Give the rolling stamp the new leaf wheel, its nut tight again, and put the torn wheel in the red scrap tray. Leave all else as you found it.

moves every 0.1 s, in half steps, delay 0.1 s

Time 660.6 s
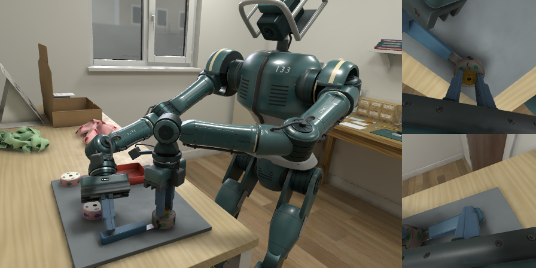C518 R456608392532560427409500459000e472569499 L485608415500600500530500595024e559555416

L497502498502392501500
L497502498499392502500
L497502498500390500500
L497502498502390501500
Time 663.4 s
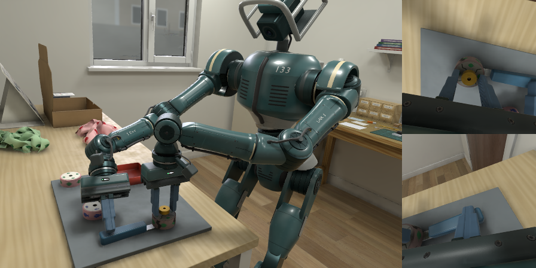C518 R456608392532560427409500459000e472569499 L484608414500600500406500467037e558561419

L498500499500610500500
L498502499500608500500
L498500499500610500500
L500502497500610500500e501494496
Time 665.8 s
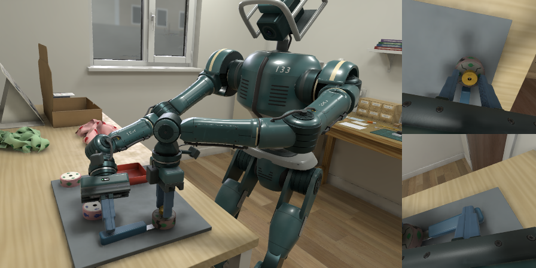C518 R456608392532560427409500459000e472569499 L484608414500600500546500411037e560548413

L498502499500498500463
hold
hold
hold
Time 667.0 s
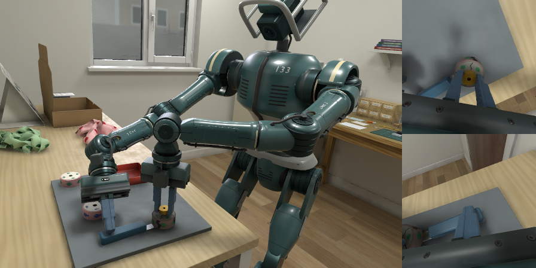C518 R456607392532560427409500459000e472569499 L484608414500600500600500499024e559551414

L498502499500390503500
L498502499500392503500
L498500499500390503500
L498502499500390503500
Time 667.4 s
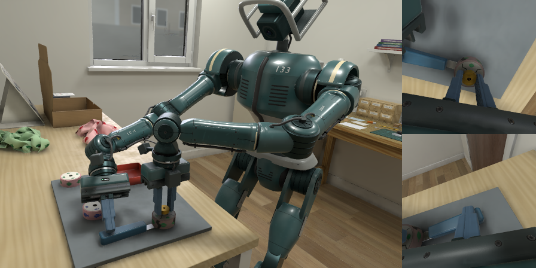C518 R456608392532560427409500459000e472569499 L484608415501600500575500566024e559552415

L498502499500390503500e502518504
L498502499502390501500
L498502499500390500500
L498502499500392500500
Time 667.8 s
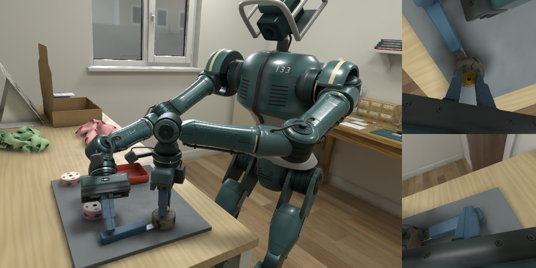C518 R456608392532560427409500459000e472569499 L484608415500600500490500600024e559556416

L498502499502392501500
L498502499500392503500
L498502499499390502500
L500502497500390500500
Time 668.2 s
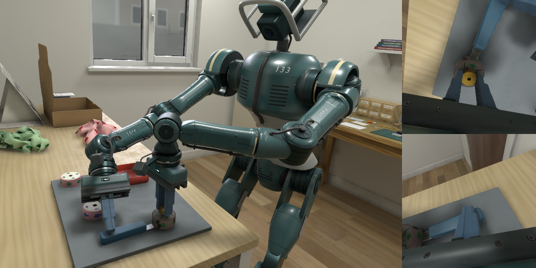C518 R456608392532560427409500459000e472569499 L484607415500600500420500561024e559558417

L500502497502390501500e500520510
L500502497502390501500
L498502499502392501500
L498502499502390501500
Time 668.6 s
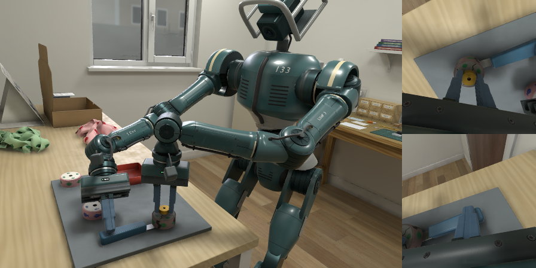C518 R456607392532560427409500459000e472569499 L484607414500600500402500482024e558561419

L498502499500390500500
L498502499499392502500
L498502499500398503500
L498502499500438503500
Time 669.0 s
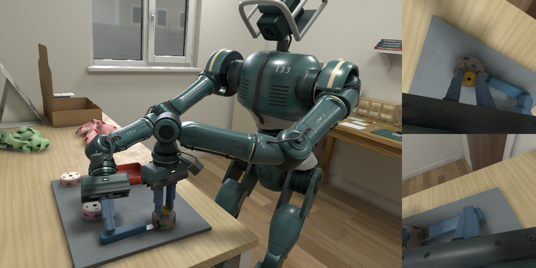C518 R456607392532560427409500459000e472569499 L484607414501600500447500415024e558564421

L500502500500478500500
hold
hold
L500502500500500500513
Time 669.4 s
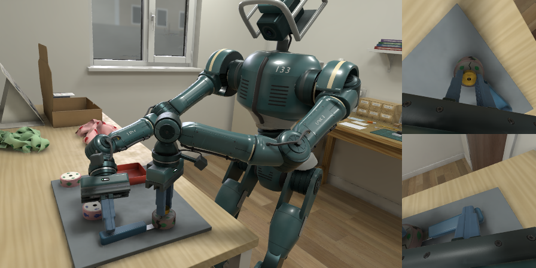C518 R456607392532560427409500459000e472569499 L484607414500600500464500407024e558564422

hold
hold
hold
L498502499500508500500
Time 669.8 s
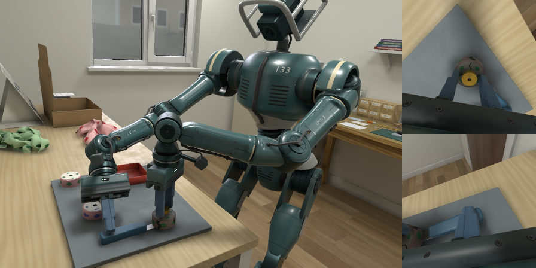C518 R456608392532560427409500459000e472569499 L484607415500600500464500407037e558564422

L498502499500548500500
L498500499500588500500e503492492
L500500497500606500500
L498500499500610500500
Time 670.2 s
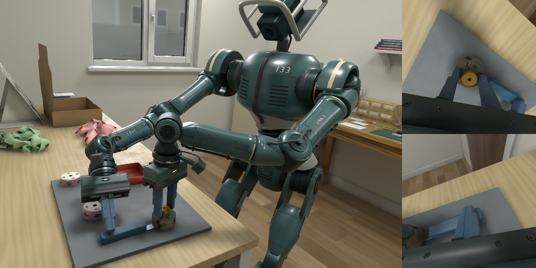C518 R456608392532560427409500459000e472569499 L484607415500600500435500424037e558564421

L498502499498610499500
L498502499498610499500
L500500497500610500500
L500500497500608500500
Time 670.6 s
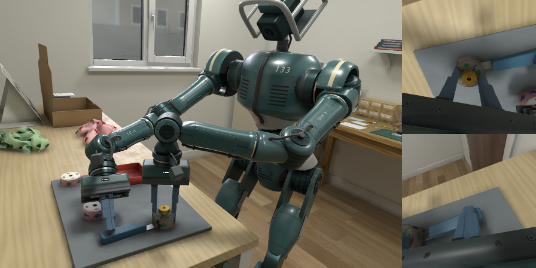C518 R456608392532560427409500459000e472569499 L484607415500600500400500508037e559559418

L498502499498610499500
L498502499498610499500e500494497
L498500499501610498500
L498502499501610498500
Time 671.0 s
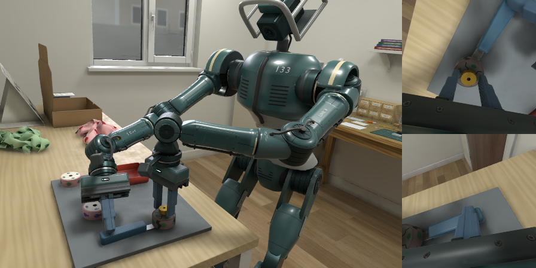C518 R456608392532560427409500459000e472569499 L484607414500600500431500572037e559557417

L498502499500608500500
L498502499499608502500
L498500499498610499500
L498500499498610499500
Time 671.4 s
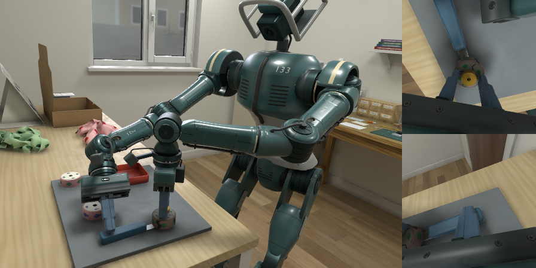C518 R456608392532560427409500459000e472569499 L484607414500600500518500598037e559554415

L498502499500610500500
L501502498500610500500
L501502498500610500500
L498500499498610499500
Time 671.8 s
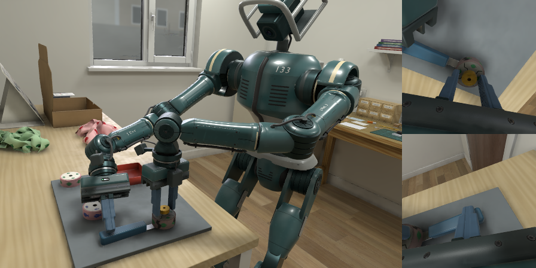C518 R456608392532560427409500459000e472569499 L484607414500600500585500552037e560551414

L497500500498608499500e497496500
L497502500500608497500
L498502499501610498500
L500500497500610500500
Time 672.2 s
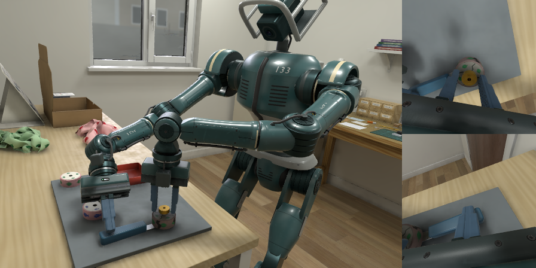C518 R456608392532560427409500459000e472569499 L484607415500600500596500472037e559550414

L500502497498608499500
L498502499498602499500
L499502502500564500500
hold
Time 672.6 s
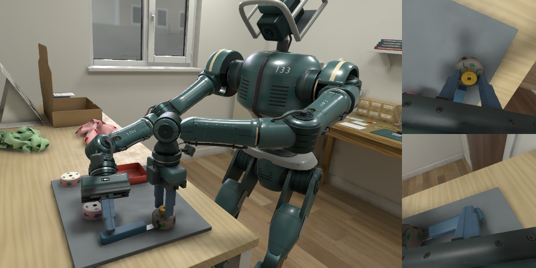C518 R456608392532560427409500459000e472569499 L484607415500600500550500413037e559548413

L500502497500504500500
hold
hold
L498500499500498500463
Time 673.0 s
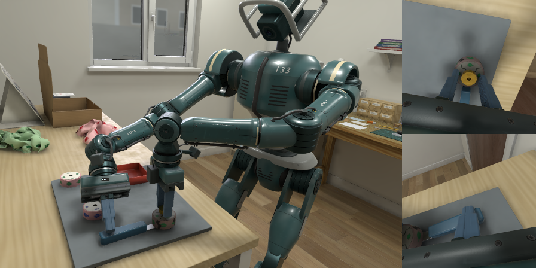C518 R456607392532560427409500459000e472569499 L484607414500600500546500411037e560548413

hold
hold
hold
L498502499501492498500
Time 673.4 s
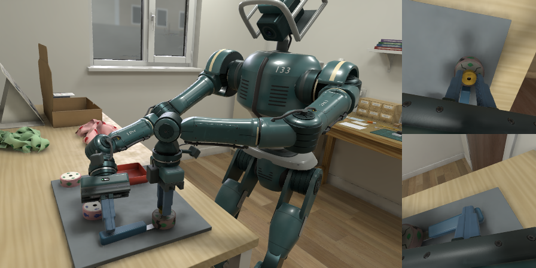C518 R456608392532560427409500459000e472569499 L484607414500600500547500412024e560548413

L498502499501454498500
L498502499502414501500
L498502499502394501500
L498502499502390501500e500512503
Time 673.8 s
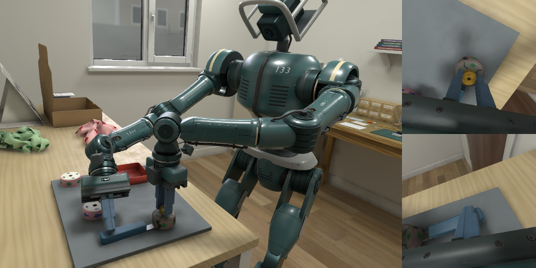C518 R456608392532560427409500459000e472569499 L484607414500600500580500440024e559549413

L497502500502390501500
L497502500502390501500
L498502499502392501500
L498502499500392503500
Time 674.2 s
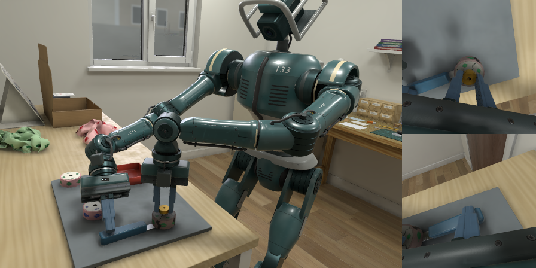C518 R456608392532560427409499459000e472569499 L484607414501600500598499520024e559551414

L498502499500390503500e503516502
L498502499500390503500
L498502499500390503500
L498502499500390503500
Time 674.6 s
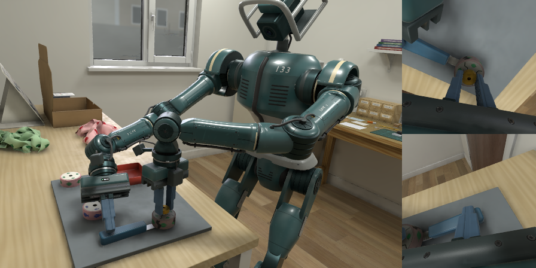C518 R456607392532560427409500459000e472569499 L484607414501600500551500586024e559554415

L498502499500390503500
L498502499502390501500
L498502499502392501500
L498502499500392500500
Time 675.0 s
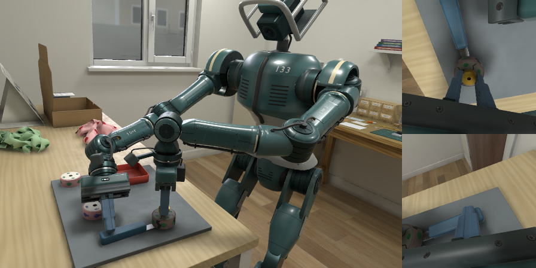C518 R456608392532560427409500459000e472569499 L484607415500600500471500596024e559556416

L497502498500390500500e500518510
L497502498502390501500
L498502499502390501500
L498502499499390502500
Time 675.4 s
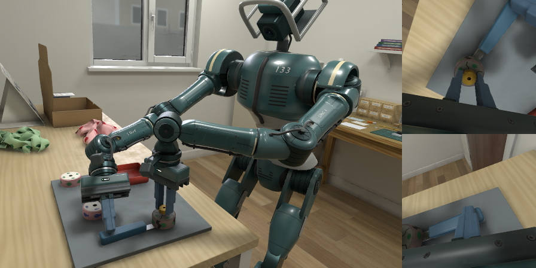C518 R456608392532560427409500459000e472569499 L484607415501600500415500552024e559558417

L498502499500390500500
L500502497502390501500
L500502497500390503500
L498502499500390503500
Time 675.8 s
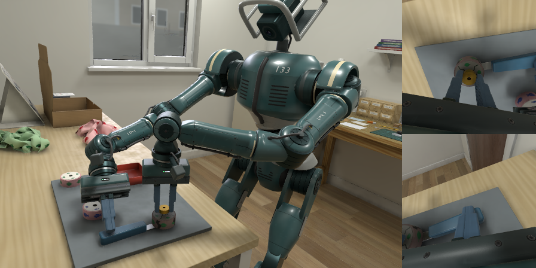C518 R456607392532560427409500459000e472569499 L484607415501600500408501461024e558561419

L498502499500392500500e499518514
L498502499502398501500
L500502500500436500500
L500502500500480500500
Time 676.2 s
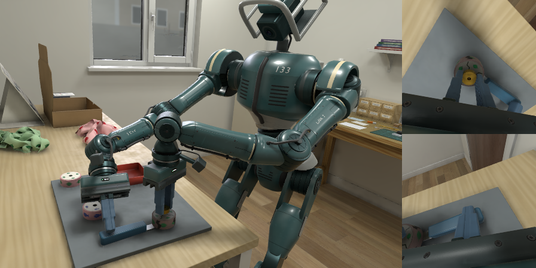C518 R456608392532560427409500459000e472569499 L484607414500600500461500408024e558564422

hold
hold
L500502500500500500513
hold
